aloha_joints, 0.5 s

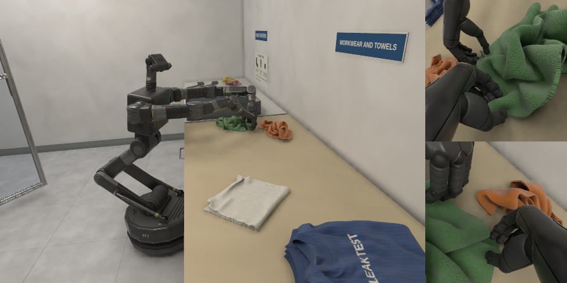R joints 99 -16 -94 45 59 -61 56, 646 184 817, 5 2 -100, 97 25 5, 19, tips 14 29 125, 21 63 125, 4 63 125, -13 63 122, -28 64 109. L joints 96 39 -84 38 125 -87 -88, 628 330 817, 1 -4 -100, -9 100 -5, 20, tips 14 -29 125, 21 -64 126, 4 -64 125, -12 -64 122, -28 -66 109. Torso joints 166. Base. Camera 869 -1604 1458, -24 90 -37, 97 24 -6
[1.679, 0.687, -1.464, 0.667, 2.177, -1.514, -1.537, 0.21, 0.014, -0.029, 0.125, 0.021, -0.064, 0.126, 0.004, -0.064, 0.125, -0.012, -0.064, 0.122, -0.028, -0.066, 0.109, 1.735, -0.276, -1.637, 0.783, 1.038, -1.060, 0.976, 0.20, 0.014, 0.029, 0.125, 0.021, 0.063, 0.125, 0.004, 0.063, 0.125, -0.013, 0.063, 0.122, -0.028, 0.064, 0.109, 0.166, 0.000, 0.000, 0.000]

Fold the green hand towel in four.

[1.671, 0.686, -1.461, 0.663, 2.181, -1.514, -1.543, 0.00, 0.018, -0.056, 0.114, 0.020, -0.045, 0.120, 0.004, -0.052, 0.122, -0.012, -0.054, 0.122, -0.027, -0.057, 0.109, 1.731, -0.274, -1.643, 0.790, 1.030, -1.056, 0.986, 0.00, 0.017, 0.055, 0.115, 0.020, 0.045, 0.120, 0.004, 0.052, 0.122, -0.013, 0.054, 0.122, -0.028, 0.056, 0.109, 0.165, 0.000, 0.000, 0.000]
